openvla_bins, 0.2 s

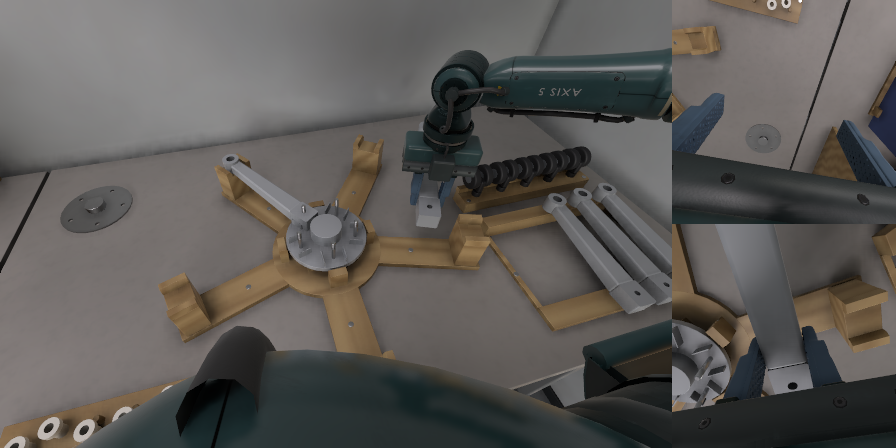R 164 -46 563, 1 66 75, 99 11 -11, 35. L -467 -58 187, 0 66 76, -97 19 -17, 110. Base. Head -15 49. Camera 527, 0 -65 -76

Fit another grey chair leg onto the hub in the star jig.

89 116 139 128 137 139 56 128 128 128 128 128 128 255 128 128 128 128 128
